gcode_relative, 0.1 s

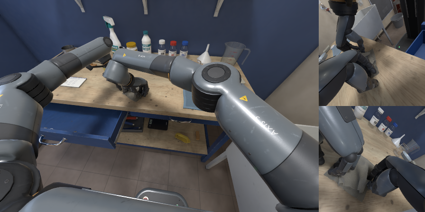R 578 184 180, 0 -4 -100, 89 -46 2, 0, tips 17 42 121, 24 58 124, 6 57 123, -13 54 121. L 611 295 171, 1 4 -100, 32 95 4, 16, tips 17 -31 123, 25 -63 125, 6 -63 124, -14 -64 121. Camera 126 11 624, 65 9 -76, 14 -99 0

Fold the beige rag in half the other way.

T2 G91 G1 X0.0 Y0.0 Z0.0 A0.0 B0.0 C0.0 S18.2
